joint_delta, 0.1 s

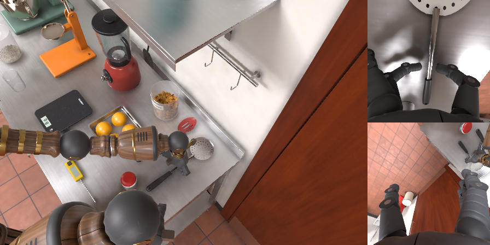R joints 109 -23 8 8 -115 -65, 666 39 503, 0 0 -100, 0 100 0, 126, tips 0 -75 145, 23 74 147, 0 74 147, -23 74 147. L joints 52 15 33 9 -86 123, 694 405 8, 0 0 -100, 71 -70 0, 26, tips 0 23 129, 23 -103 129, 0 -21 130, -23 -102 129. Torso joints 872. Camera 733 -36 1140, -3 50 -86, 99 10 3

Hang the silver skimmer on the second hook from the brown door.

R500500501500500500500 L505499485498510498499t500500500i500499499m500500500r500500499
